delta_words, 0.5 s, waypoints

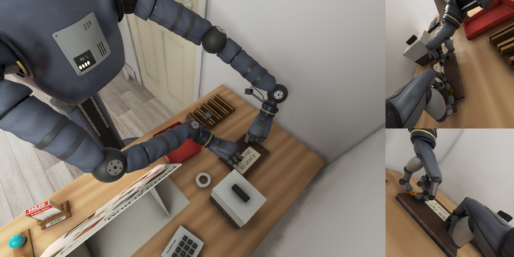R 193 722 351, 48 85 -21, 77 -52 -37, 0, tips 21 44 80, 17 51 125, 6 44 75, -10 40 66, -22 39 60. L 267 728 451, 0 100 -1, 53 1 85, 7, tips 17 -31 107, 19 -62 108, 7 -45 63, -10 -43 56, -22 -42 50. Base. Camera 743, 3 82 57, 100 -3 0

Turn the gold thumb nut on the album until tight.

R left 2 down 18 near 5 tipleft 2t500500500i500496498m500500500r500500500l500500500 L right 1 down 3 cw 5 close 7t502491496i500510496m500500500r500500500l500500501 B500500500
